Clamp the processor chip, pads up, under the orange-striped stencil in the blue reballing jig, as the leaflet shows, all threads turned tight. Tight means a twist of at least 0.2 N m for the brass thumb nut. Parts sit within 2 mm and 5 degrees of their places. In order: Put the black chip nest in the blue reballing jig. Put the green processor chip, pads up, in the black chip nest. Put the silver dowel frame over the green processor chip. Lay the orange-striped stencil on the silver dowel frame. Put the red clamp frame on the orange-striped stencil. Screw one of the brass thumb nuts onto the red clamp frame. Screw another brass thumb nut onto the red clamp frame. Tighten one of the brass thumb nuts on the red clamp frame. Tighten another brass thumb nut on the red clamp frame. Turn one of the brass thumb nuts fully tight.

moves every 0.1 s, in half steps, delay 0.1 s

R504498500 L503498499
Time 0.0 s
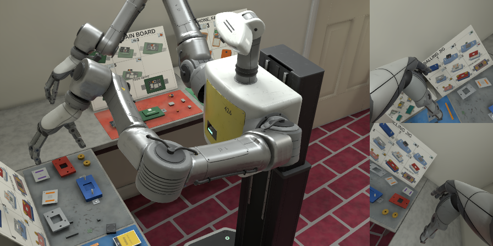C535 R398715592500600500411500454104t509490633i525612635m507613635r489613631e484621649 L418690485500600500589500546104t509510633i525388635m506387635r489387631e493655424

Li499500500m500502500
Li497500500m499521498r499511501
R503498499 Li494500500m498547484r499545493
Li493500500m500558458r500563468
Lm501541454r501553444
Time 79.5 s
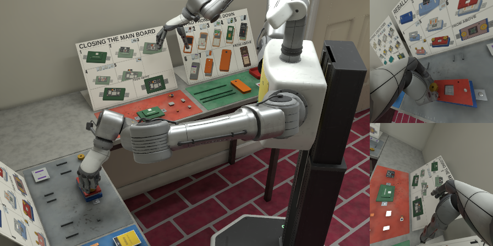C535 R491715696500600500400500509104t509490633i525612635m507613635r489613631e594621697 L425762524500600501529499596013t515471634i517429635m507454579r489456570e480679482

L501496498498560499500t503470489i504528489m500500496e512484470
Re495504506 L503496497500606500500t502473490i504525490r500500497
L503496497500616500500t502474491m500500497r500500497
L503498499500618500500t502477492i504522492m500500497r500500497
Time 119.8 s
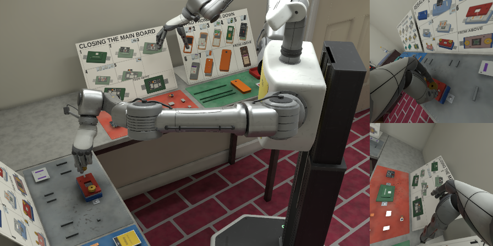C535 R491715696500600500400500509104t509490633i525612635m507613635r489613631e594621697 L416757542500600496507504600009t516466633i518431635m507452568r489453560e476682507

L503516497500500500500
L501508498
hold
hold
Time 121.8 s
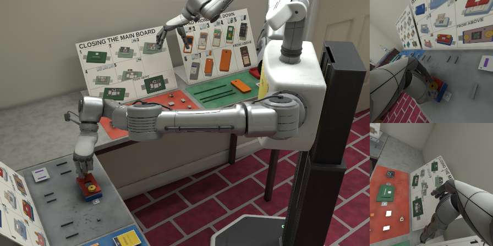C535 R491715696500600500400500509104t509490633i525612635m507613635r489613631e594621697 L416763542500600496507504600009t516466633i518431635m507452568r489453560e476684509

L501498498500592500500t505483494i502519493
L504498495500616500500t504486496i501516495e511464404
L504498495503618499500t504488497i501514496
L503498497503618499500t505489497i502513496e525468397
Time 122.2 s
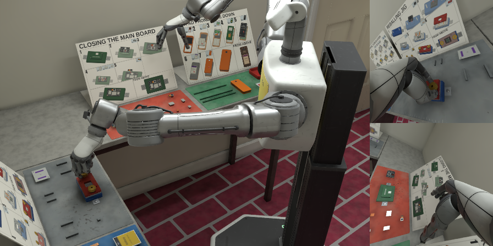C535 R491715696500600500400500509104t509490633i525612635m507613635r489613631e594621697 L416763542498600496571505570009t516467634i516431635m507452568r489453560e478678491

L503498497502618501500t505489497i502512496
L503498497502618501500t504490498e536484402
L503498497503618499500t504490498
L503498497503618499500t504487497i502515496e534480430
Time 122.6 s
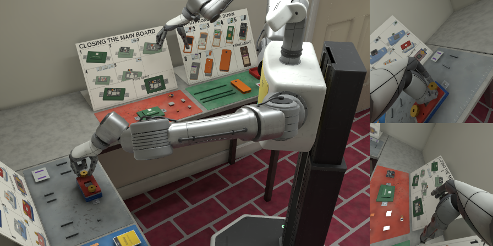C535 R491715696500600500400500509104t509490633i525612635m507613635r489613631e594621697 L416763542496600497600504505010t516467634i516430635m507452568r489453560e483674476

L502498496504604500500t504490497i502512496
L501498498504526500500t501497499i500504499
L500498500503440499500t500501500i500501500e487522518
L502498501503392497500t500501500i500499500
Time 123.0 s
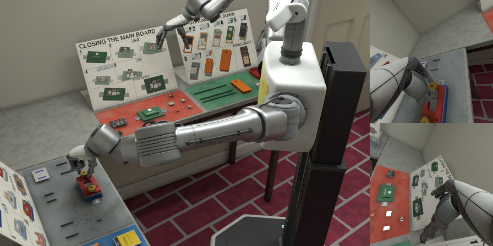C535 R491715695500600500400500509104t509490633i525612635m507613635r489613631e594621697 L416763541496600500593503463010t516467634i516430635m507452568r489453560e487671467

L500496500503382499500t500501500e466514574
L500498500501380498500t500501500i500499500
L500496500498380499500
L501496498499380497500e468524608
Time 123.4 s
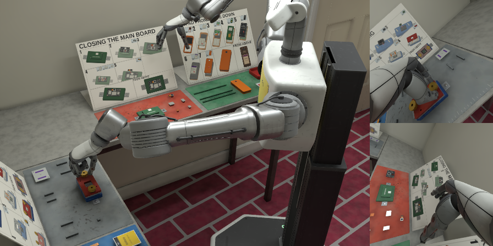C535 R491715696500600500400500509104t509490633i525612635m507613635r489613631e594621697 L416763541498600500590501543013t515469634i516428635m507452568r489453560e481675478

L501496498499382497500t500499500i500501500m500501513r500503511
L501494498498382499500t500501500i500502500e480530610
L503496499498396499500t501490498i502510498m500500509r500502508
L503496499498472499500t502479494i503519494m500500498r500500499
